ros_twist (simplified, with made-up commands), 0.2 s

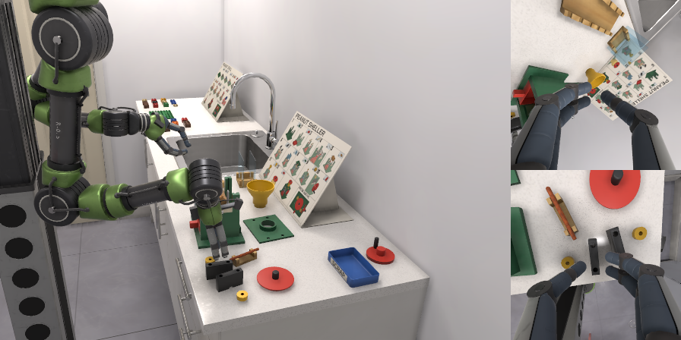R 358 -275 86, 17 -8 -98, -5 -100 7, 27, tips 0 -23 145, 12 22 147, -12 21 147. L 358 170 205, 75 -13 -64, 60 55 59, 13, tips 0 16 146, 12 -15 147, -12 -14 147. Base. Camera 124 -1182 709, 31 86 -39, 94 -33 3

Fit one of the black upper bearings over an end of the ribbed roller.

right_twist: {linear: {x: 0.006, y: 0.000, z: -0.088}, angular: {x: 0.00, y: 0.00, z: -0.04}}
right_gripper: {position: 0.027}
right_thumb: {thumb_x: 0.000, thumb_y: 0.000, thumb_z: 0.000}
right_index: {index_x: 0.000, index_y: 0.000, index_z: 0.000}
right_middle: {middle_x: 0.000, middle_y: 0.000, middle_z: 0.000}
left_twist: {linear: {x: 0.000, y: 0.000, z: 0.000}, angular: {x: 0.00, y: 0.00, z: 0.00}}
left_gripper: {position: 0.013}
left_thumb: {thumb_x: 0.000, thumb_y: 0.000, thumb_z: 0.000}
left_index: {index_x: 0.000, index_y: 0.000, index_z: 0.000}
left_middle: {middle_x: 0.000, middle_y: 0.000, middle_z: 0.000}
cmd_vel: {linear: {x: 0.000, y: 0.000}, angular: {z: 0.00}}
